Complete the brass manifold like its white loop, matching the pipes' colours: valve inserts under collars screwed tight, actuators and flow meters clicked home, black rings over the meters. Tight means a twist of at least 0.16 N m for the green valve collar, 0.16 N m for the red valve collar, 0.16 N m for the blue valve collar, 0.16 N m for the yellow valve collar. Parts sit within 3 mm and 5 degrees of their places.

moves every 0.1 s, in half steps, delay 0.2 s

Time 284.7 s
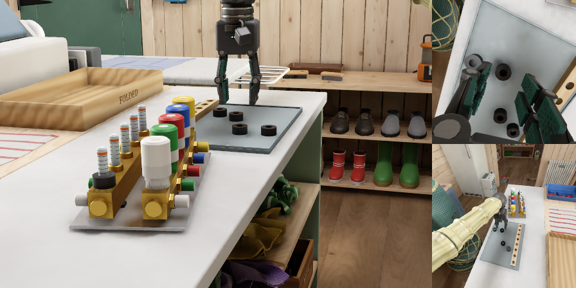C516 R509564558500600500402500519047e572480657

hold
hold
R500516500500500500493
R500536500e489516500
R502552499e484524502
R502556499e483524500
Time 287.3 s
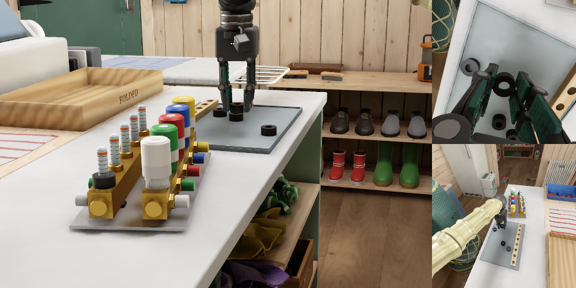C516 R508564556499600500402499520028e570481656

R458440424e460470430
R452454416500496500500e455476423
R451462412e453482417
R450472410499498503500e452490416
R449480408499498503500e451496414
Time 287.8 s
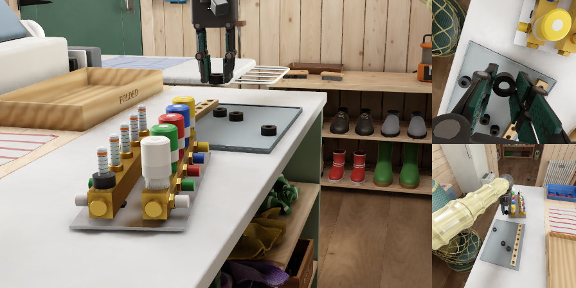C516 R497547537501600501401501517028e561473639

R449488406e452500409
R449492406500496500500e454504409
R449498406e456510408
R447502407499498503500e459514406
R447508409499498503500e461520406
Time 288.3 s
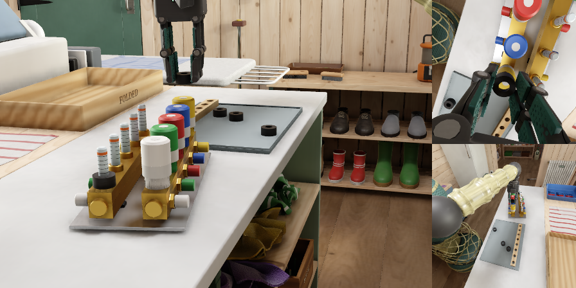C516 R483543511501600501401501514028e548472614

R447510409499498503500e465522404
R447514409499498503500e467528403
R450518410e471532402
R454522419499498503500e476532411
R461522432499496503500e480532422
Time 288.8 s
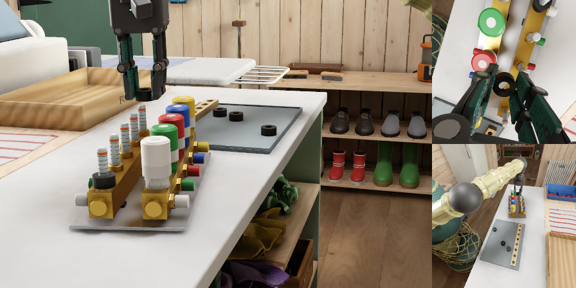C516 R469545486501600500401501513028e537478587

R472522449e486526441
R480520465501498502500e490522459
R486516482
R493512492
hold
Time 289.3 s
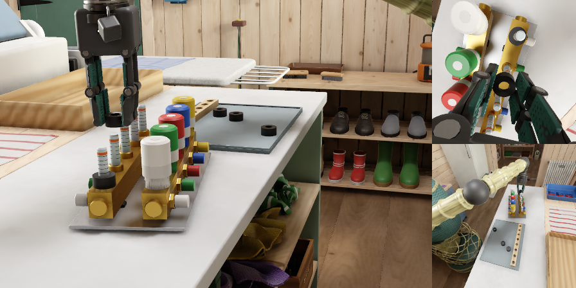C516 R460550471500600501401500510028e532486567

R500502500
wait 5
R501500502
hold
hold
hold
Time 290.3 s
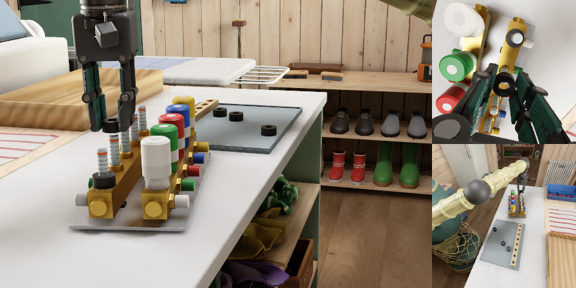C516 R460552471500600501401500510028e532487566

R501504497
R500510496
R499514498
R500518500
R500522500
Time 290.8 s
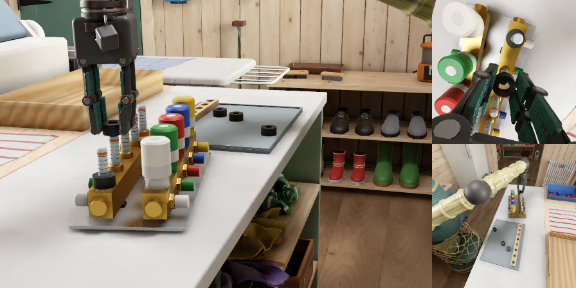C516 R460553471500600501401500510028e532487566

R502526499
R502532499
R501542497e491522505
R499538498
R500530500
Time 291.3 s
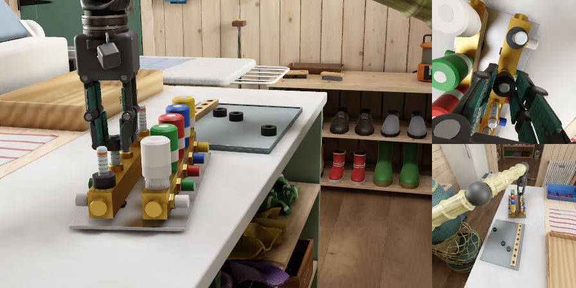C516 R460560471500600501401500510028e531489566

R502524499498498501500
R501524497
R501522497
R501522497
R500520500
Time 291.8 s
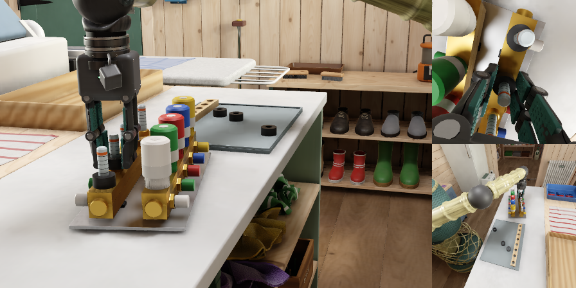C516 R459566471500600500400500510028e529492567

R500518500
R500514500
R499508498
hold
hold
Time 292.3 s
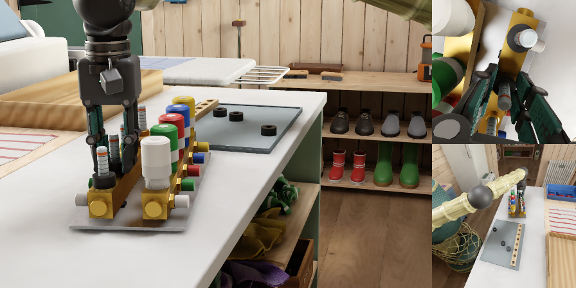C516 R460567471499600500400499510028e529493567

R500504500
R500502500502500499511
hold
hold
R500496500
R502494499
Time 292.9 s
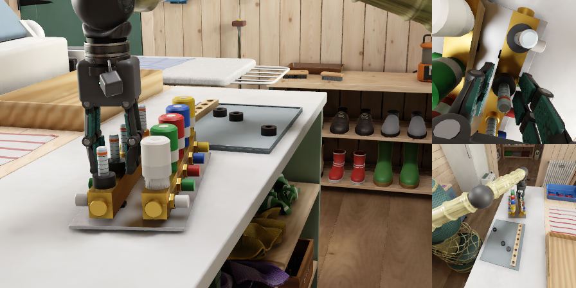C516 R459568471500600501400499510040e529493567

R501482497e501498502
R500464500
R505438509
R513418516e516462519
R526412535
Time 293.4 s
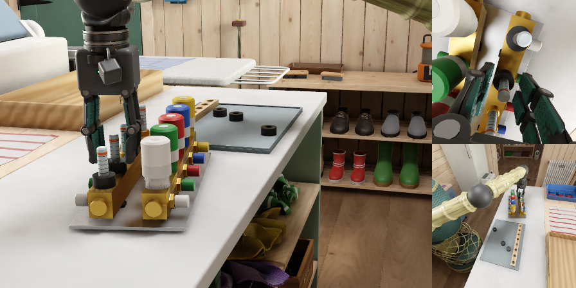C516 R460562471500600501400500510040e530492567

R541422555
R554438571
R562458581499502498508e532458599
R566478588e531470608
R567494590e535476607
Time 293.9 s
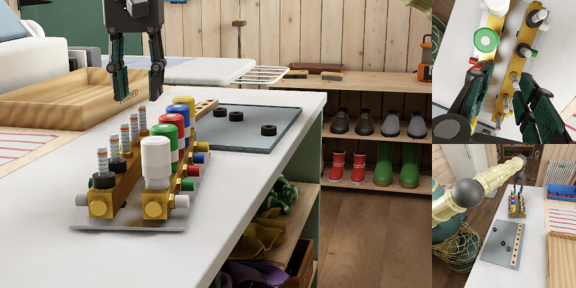C516 R470542484499600500400499510040e537478580

R567504590e537480601
R567510590e539486601
R567516590e540492598
R567522590e543496595
R568526587e544502592
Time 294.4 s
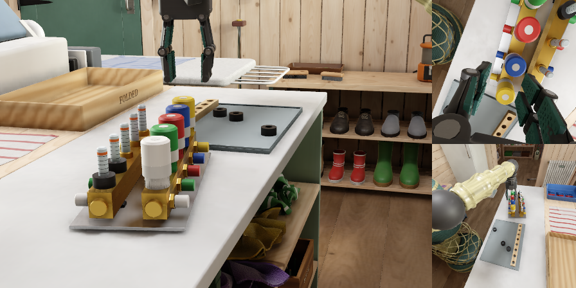C516 R488542508499600500401499510048e547471609

R566530586e544506592
R564534589e547510589
R566538586e548514586
R565542584e550518584
R562542581e550520579
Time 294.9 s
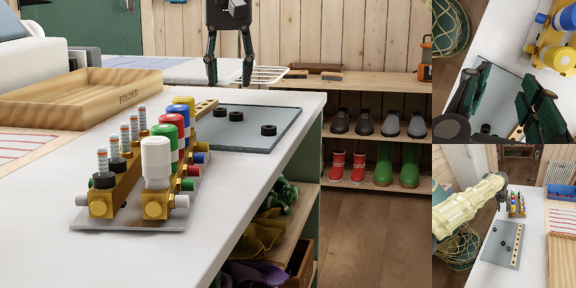C516 R506550532499600500401499510048e559471634

R556542573e546524570
R548540563502502499500e540524559
R538536548
R526530533
R515522518
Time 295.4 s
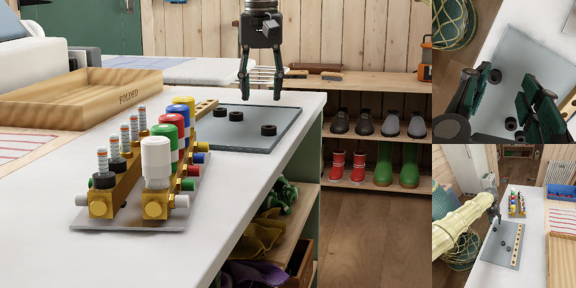C516 R521561551499600500401499511048e572477655

R507514508
hold
hold
R500500500
hold
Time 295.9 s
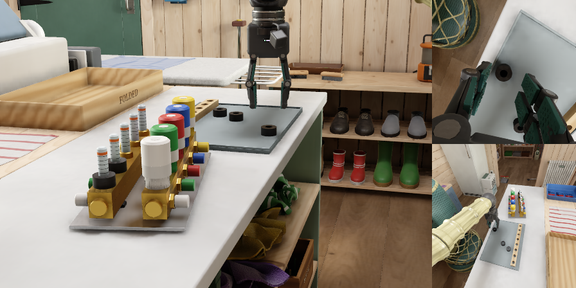C516 R524565555500600501401499511048e575479659

R500502500500500500493
R500516500
R502534499
R502550499e483524500
R500556500e479532502
R500544500e485520499
R501526497
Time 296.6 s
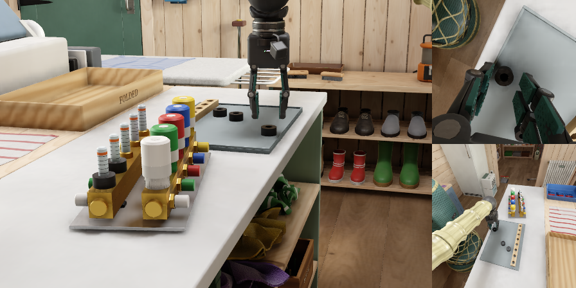C516 R524572555500600501401500511041e573482659

R501512497500500500500
hold
hold
R500500500
R500500500500500500460
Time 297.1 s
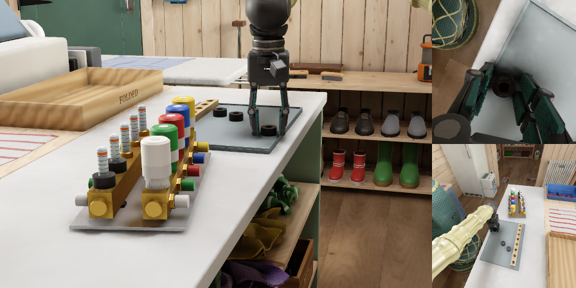C516 R524579555500600500401500511041e571485659

hold
hold
hold
hold
hold
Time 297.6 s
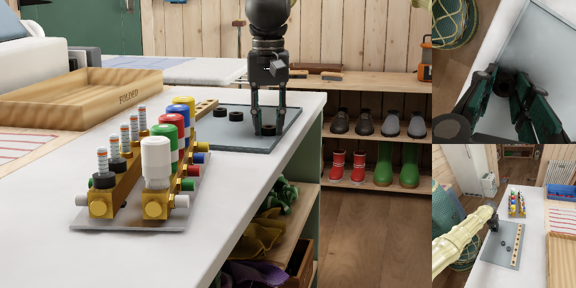C516 R524579555500600500401500511029e571485659

hold
R499484498
R495466493
R485446482e501478487
R472432468e492474473
R456428453e476470456
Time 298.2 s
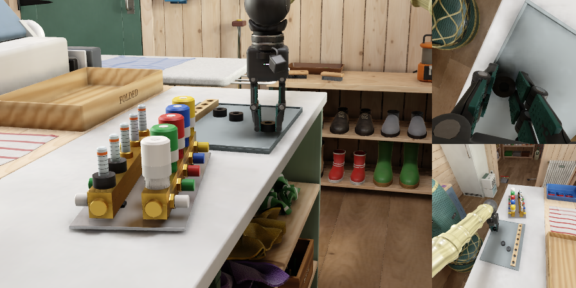C516 R523575555500600500401500511028e572483658

R445432442e467468442
R439440431e459472434
R438448428e457478429
R435454427e457482427
R433458427e456486425
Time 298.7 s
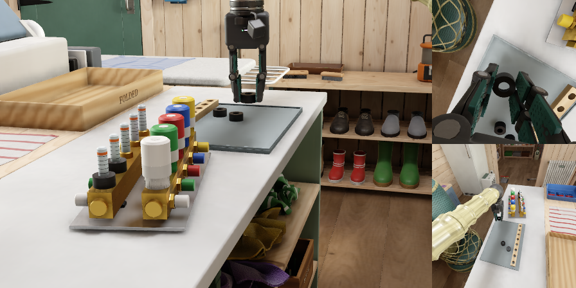C516 R511557542500600501401500511028e565475646

R430462424e454490421
R430466424e456494419
R431472422499498503500e457500416
R429476422e460502413
R429482422e459508411
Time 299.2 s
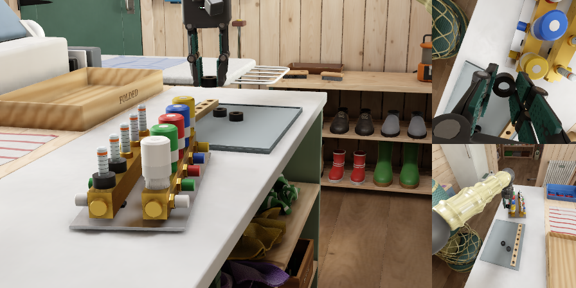C516 R493546522501600501401501511028e552472624

R428486421e459512406
R428496421e461518404
R429504422e463526405
R436518430
R448532443
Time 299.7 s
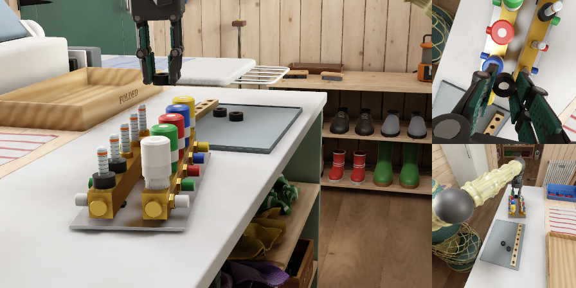C516 R474541500501600500401501511028e541475599

R464538462
R480538482
R492528495
R497518499
hold
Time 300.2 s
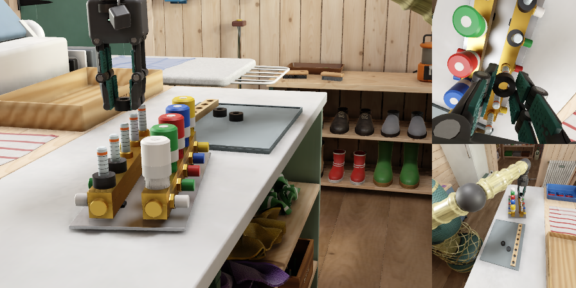C516 R461549487500600500401500511028e534482582

hold
hold
R502510499e493512505
R502520499e491516505
R500526500e494512502
